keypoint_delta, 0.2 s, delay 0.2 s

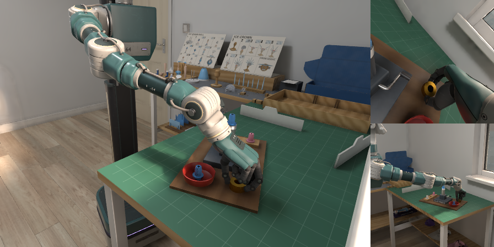R 146 351 463, 1 100 1, 93 -1 -38, 34, tips 15 22 124, 24 71 126, 6 70 125, -10 40 60, -21 39 54. Camera 1179, 1 39 92, 100 -4 0

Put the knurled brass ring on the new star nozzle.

R501454502511500489487500513t502519495i499489498m500492497r500501497l500501498
